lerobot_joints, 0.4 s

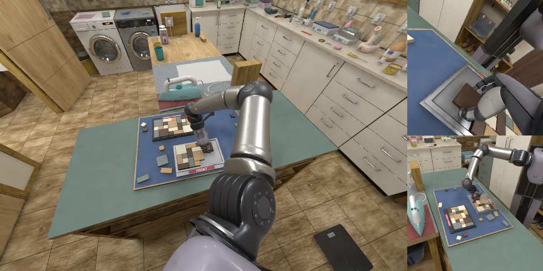R joints 131 73 13 90 124 88 46, 290 -402 38, -15 -14 -98, -72 70 1, 31, tips 13 8 105, 12 67 105, 5 38 53, -8 36 46. Torso joints 828. Base. Head -57 52. Camera 92 -66 633, 34 -51 -79, -84 -55 0
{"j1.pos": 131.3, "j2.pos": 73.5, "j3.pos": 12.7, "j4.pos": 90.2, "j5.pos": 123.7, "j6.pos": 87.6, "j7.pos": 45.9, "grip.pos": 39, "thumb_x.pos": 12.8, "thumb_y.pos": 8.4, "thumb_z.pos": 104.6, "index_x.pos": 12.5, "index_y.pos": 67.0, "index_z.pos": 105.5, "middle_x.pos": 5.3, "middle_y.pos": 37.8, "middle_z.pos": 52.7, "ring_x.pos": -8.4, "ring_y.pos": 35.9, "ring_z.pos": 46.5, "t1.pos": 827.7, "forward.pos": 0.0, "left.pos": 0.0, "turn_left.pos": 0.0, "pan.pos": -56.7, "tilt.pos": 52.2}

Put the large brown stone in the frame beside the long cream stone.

{"j1.pos": 129.9, "j2.pos": 73.1, "j3.pos": 13.0, "j4.pos": 90.1, "j5.pos": 123.7, "j6.pos": 86.2, "j7.pos": 45.7, "grip.pos": 37, "thumb_x.pos": 12.8, "thumb_y.pos": 7.9, "thumb_z.pos": 104.6, "index_x.pos": 12.5, "index_y.pos": 68.0, "index_z.pos": 106.0, "middle_x.pos": 5.3, "middle_y.pos": 37.8, "middle_z.pos": 52.6, "ring_x.pos": -8.4, "ring_y.pos": 35.5, "ring_z.pos": 46.8, "t1.pos": 827.7, "forward.pos": 0.1, "left.pos": 0.0, "turn_left.pos": 0.0, "pan.pos": -56.7, "tilt.pos": 52.2}
